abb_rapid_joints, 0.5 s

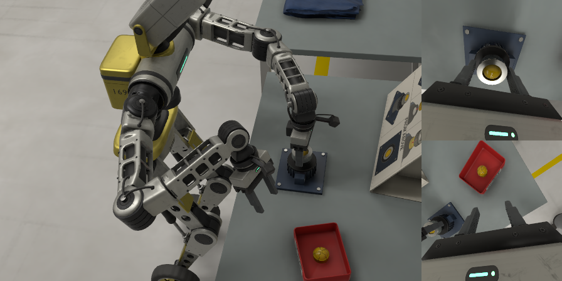R joints 70 76 -50 120 -104 99 60, 419 -365 188, 36 -14 -92, -37 -93 0, 57. L joints 86 -12 -82 52 -98 94 59, 480 -111 87, 0 0 -100, -9 -100 0, 67. Torso joints 393. Base. Camera 596 -1172 1315, -24 64 -73, 97 24 -11
T_ROB_R: MoveAbsJ [69.8,76.3,-49.8,120.4,-104.5,99.3,59.7], vmax, fine, tool0;
T_ROB_R: g_MoveTo 57.4;
T_ROB_L: MoveAbsJ [85.7,-12.3,-82.5,52.4,-98.5,93.9,58.7], vmax, fine, tool0;
T_ROB_L: g_MoveTo 67.4;
Set_torso [393.2];
Set_base [0.0,0.0,0.0];

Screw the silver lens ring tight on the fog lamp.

T_ROB_R: MoveAbsJ [69.9,76.2,-49.8,120.5,-104.5,99.3,59.8], vmax, fine, tool0;
T_ROB_L: MoveAbsJ [85.7,-12.1,-82.4,52.7,-98.5,93.9,64.5], vmax, fine, tool0;
T_ROB_L: g_MoveTo 47.4;
